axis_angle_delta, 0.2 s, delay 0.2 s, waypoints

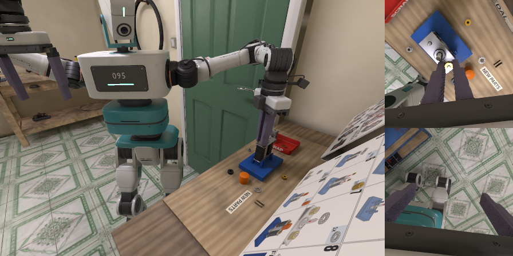R 304 -165 1158, 0 0 -100, 0 -100 0, 128. L 266 512 983, 0 0 -100, 98 19 0, 15. Camera 784 307 1309, -88 -6 -48, -5 100 -2

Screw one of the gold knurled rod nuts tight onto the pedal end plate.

left position: 0.0 0.0 0.1; rotation: 0.01 -0.01 -1.00 27.5; gripper: 0.0
